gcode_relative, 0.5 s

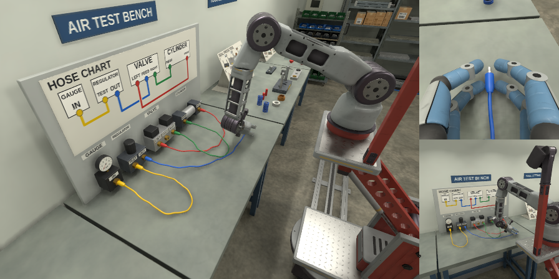R 619 -34 877, -5 -81 -58, -100 6 0, 14, tips 19 -15 146, 18 15 146, -18 16 146, -18 -15 146. Camera 334 946 1556, 37 -71 -60, -88 -47 0

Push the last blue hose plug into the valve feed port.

G91 G1 X-0.1 Y-0.1 Z-1.4 A0.0 B0.0 C0.0 S0.0
M100 (thumb) 0.0 6.9 0.0
M100 (index) 0.0 -5.9 0.0
M100 (middle) 0.0 3.0 0.6
M100 (ring) 0.0 -3.0 0.6
